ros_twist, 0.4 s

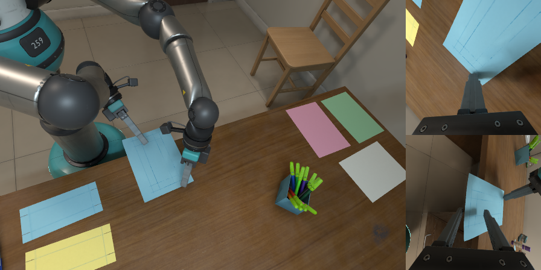R 334 -16 7, 70 -21 -68, 52 -50 69, 50. L 511 -96 16, 3 -40 -91, -6 91 -40, 0. Camera 561 -303 620, -8 52 -85, 93 35 13

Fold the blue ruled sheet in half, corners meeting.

right_twist: {linear: {x: -0.005, y: 0.006, z: 0.038}, angular: {x: 0.00, y: 0.00, z: 0.00}}
right_gripper: {position: 0.010}
left_twist: {linear: {x: 0.000, y: 0.000, z: 0.000}, angular: {x: 0.00, y: 0.00, z: 0.00}}
left_gripper: {position: 0.000}
